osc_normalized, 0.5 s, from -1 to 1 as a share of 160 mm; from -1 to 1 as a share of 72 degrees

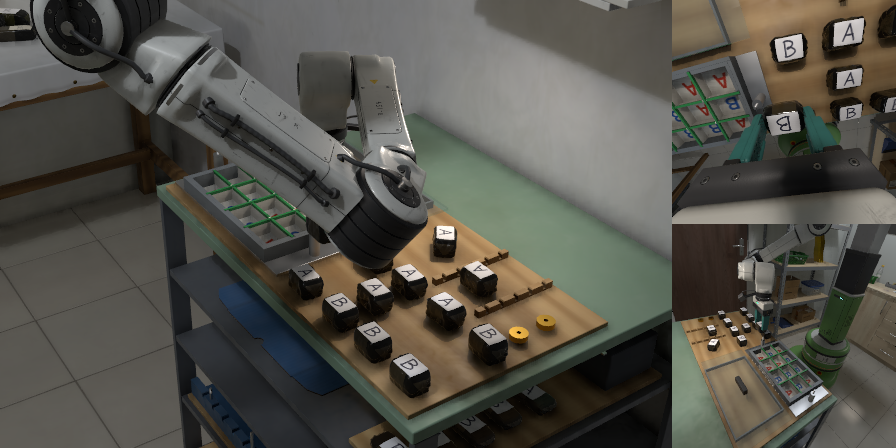R 666 134 115, 0 0 -100, 5 -100 0, 53. Base. Camera 73 -993 871, 41 75 -52, 88 -47 1

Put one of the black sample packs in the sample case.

[-0.035, 0.703, 0.050, -0.004, 0.003, 0.010, -0.09, 0.000, 0.000, 0.000]
